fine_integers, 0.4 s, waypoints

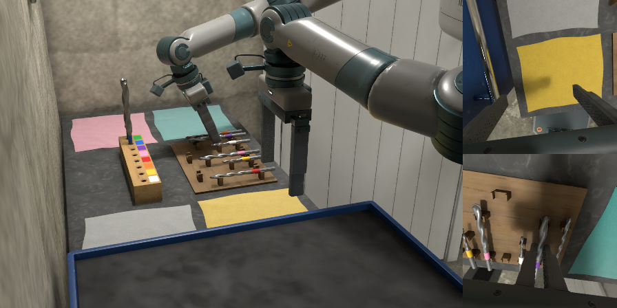R 645 -194 836, -37 -9 -93, 25 -97 0, 12. L 531 263 954, 0 0 -100, 25 -97 0, 128. Camera 656 1120 1378, -4 -91 -41, -100 4 -1
64520,-19386,83582,30118,3802,-5906,1204,53125,26290,95391,31141,3933,1,12800

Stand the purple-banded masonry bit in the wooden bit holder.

68463,-17429,92267,31000,3930,-1544,1,53096,26281,95423,31135,3928,8,12800
